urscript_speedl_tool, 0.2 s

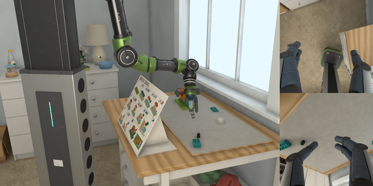R 260 534 1314, 16 99 6, 29 -10 95, 43, tips 0 -31 146, 12 30 146, -12 29 147. L -449 302 1764, -5 98 20, 100 6 -6, 126, tips 0 75 145, 12 -74 147, -12 -74 147. Base. Camera 634, -1 30 95, 100 4 0

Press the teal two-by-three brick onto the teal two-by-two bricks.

speedl(in_tool([-0.097, -0.252, 0.011, 0.16, 0.02, 1.85]), a=5) # right
rq_move(168) # right
set_thumb([0.000, 0.000, 0.000]) # right
set_index([0.000, 0.000, 0.000]) # right
set_middle([0.000, 0.000, 0.000]) # right
speedl(in_tool([0.000, 0.000, 0.000, 0.00, 0.00, 0.00]), a=5) # left
rq_move(0) # left
set_thumb([0.000, 0.000, 0.000]) # left
set_index([0.000, 0.000, 0.000]) # left
set_middle([0.000, 0.000, 0.000]) # left
set_base([0.000, 0.000, 0.00])
